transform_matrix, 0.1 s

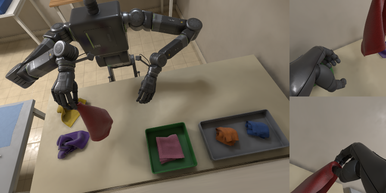R 518 -91 407, 49 -6 -87, 86 -9 50, 1, tips 15 42 122, 21 59 125, 4 58 125, -12 52 122, -28 55 109. L 418 166 219, 13 -53 -84, -95 16 -25, 45, tips 15 -18 124, 21 -78 125, 4 -78 125, -12 -78 122, -28 -80 110. Base. Camera 824 210 910, -50 -2 -87, 14 99 -10
right matrix: 0.108 0.862 0.494 0.518 0.994 -0.091 -0.059 -0.091 -0.006 0.498 -0.867 0.407; gripper: 0.001; thumb: 0.015 0.042 0.122; index: 0.021 0.059 0.125; middle: 0.004 0.058 0.125; ring: -0.012 0.052 0.122; little: -0.028 0.055 0.109
left matrix: -0.269 -0.954 0.133 0.418 -0.832 0.160 -0.531 0.166 0.486 -0.253 -0.837 0.219; gripper: 0.045; thumb: 0.015 -0.018 0.124; index: 0.021 -0.078 0.125; middle: 0.004 -0.078 0.125; ring: -0.012 -0.078 0.122; little: -0.028 -0.080 0.110
base: 0.000 0.000 0.000

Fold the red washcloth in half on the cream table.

right matrix: 0.195 0.846 0.497 0.521 0.981 -0.168 -0.099 -0.089 0.000 0.506 -0.862 0.407; gripper: 0.000; thumb: 0.019 0.065 0.110; index: 0.020 0.042 0.118; middle: 0.005 0.049 0.121
left matrix: -0.181 -0.968 0.173 0.415 -0.822 0.053 -0.567 0.127 0.540 -0.245 -0.806 0.224; gripper: 0.047; thumb: 0.015 -0.016 0.124; little: -0.028 -0.081 0.110
